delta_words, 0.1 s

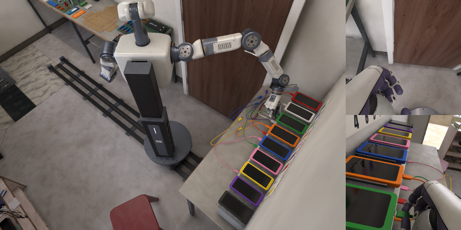R 511 1187 720, 28 89 -35, -77 -1 -64, 0, tips 13 39 104, 18 59 108, 6 45 63, -10 43 56, -22 42 51. L -260 1159 1278, 38 74 -56, -31 -47 -83, 14, tips 17 -26 106, 17 -67 108, 7 -43 74, -10 -40 66, -21 -39 60. Base. Camera 2104, -9 84 54, 99 10 0

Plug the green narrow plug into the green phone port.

R left 2 tipaway 0 open 1t501499500i500500500m500500501r500500500l500500500 L right 2 up 1 near 2 tipaway 0 open 1t500501501i500500500m500500500r500500500l501500499 B500500500
